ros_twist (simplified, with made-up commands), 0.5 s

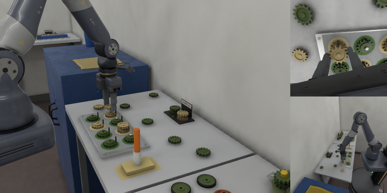R 425 18 855, 0 0 -100, -4 -100 0, 42. Base. Camera -113 -849 1275, 59 72 -36, 77 -64 -1

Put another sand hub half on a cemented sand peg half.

twist: {linear: {x: 0.001, y: 0.000, z: -0.030}, angular: {x: 0.00, y: 0.00, z: 0.00}}
gripper: {position: 0.032}
cmd_vel: {linear: {x: 0.000, y: 0.000}, angular: {z: 0.000}}
